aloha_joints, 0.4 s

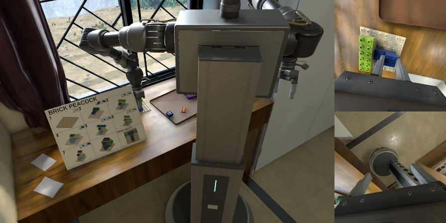R joints 103 -21 136 140 46 -1 -128, 251 -313 216, -35 1 -94, -87 -37 33, 110. L joints 66 69 -116 111 -46 -24 -108, 310 458 49, 0 1 -100, -79 -62 0, 30. Torso joints 842. Base. Camera -810 65 924, 77 15 -63, 15 -99 -5
[1.152, 1.212, -2.022, 1.939, -0.803, -0.416, -1.881, 0.28, 1.801, -0.358, 2.370, 2.446, 0.809, -0.016, -2.233, 1.00, 0.842, 0.000, 0.000, 0.000]

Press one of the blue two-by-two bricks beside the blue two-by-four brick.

[1.152, 1.213, -2.021, 1.938, -0.804, -0.415, -1.881, 0.43, 1.801, -0.358, 2.370, 2.446, 0.809, -0.017, -2.233, 1.00, 0.842, 0.000, 0.000, 0.000]
